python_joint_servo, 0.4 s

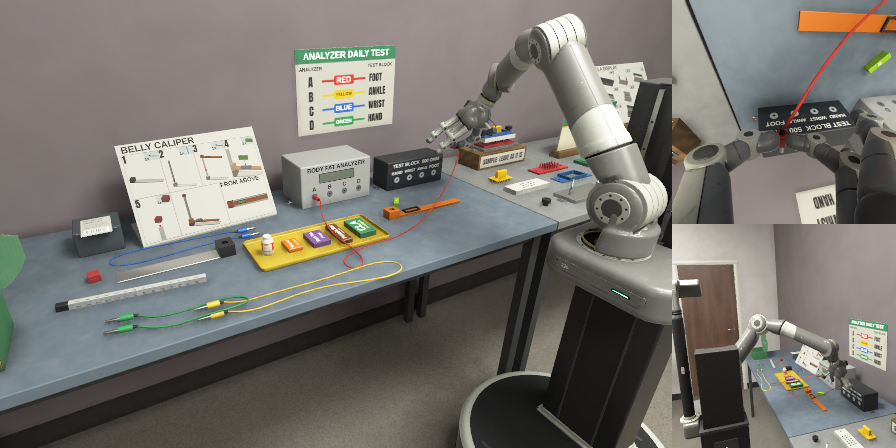R joints 84 34 -37 87 34 63 -153, -93 -679 169, 17 -44 -88, 98 -2 20, 6, tips 0 -17 159, 30 94 176, 0 12 160, -30 95 176. Torso joints 666. Base. Camera 1026 458 604, -44 -79 -43, -87 49 -1
arm.servo_j([1.467, 0.585, -0.643, 1.523, 0.589, 1.095, -2.671])
arm.gripper.move(0.006)
arm.move_thumb(0.000, -0.017, 0.159)
arm.move_index(0.030, 0.094, 0.176)
arm.move_middle(0.000, 0.012, 0.160)
arm.move_ring(-0.030, 0.095, 0.176)
torso.move(0.666)
base.move(0.000, 0.000, 0.000)

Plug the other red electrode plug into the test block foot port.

arm.servo_j([1.470, 0.587, -0.635, 1.535, 0.601, 1.080, -2.681])
arm.gripper.move(0.000)
arm.move_thumb(0.000, -0.002, 0.149)
arm.move_middle(0.000, -0.012, 0.144)
